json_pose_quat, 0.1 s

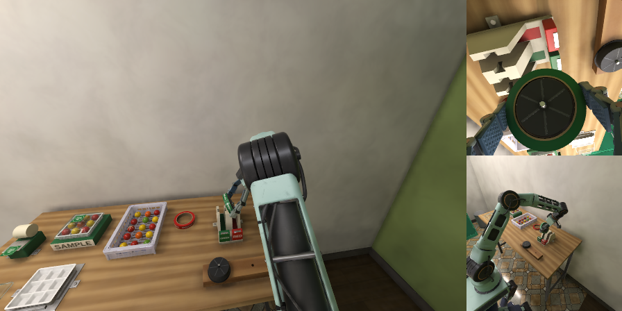R 576 115 1025, -8 50 -86, -99 -16 0, 99. Base. Camera 12 131 1508, 91 -4 -41, -5 -100 0
{"arm": {"position": [0.576, 0.115, 1.025], "rotation": [0.173, -0.735, 0.625, 0.199], "gripper": 0.099}, "base": [0.000, 0.000, 0.000]}

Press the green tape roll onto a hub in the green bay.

{"arm": {"position": [0.598, 0.126, 1.020], "rotation": [0.225, -0.712, 0.615, 0.254], "gripper": 0.088}}
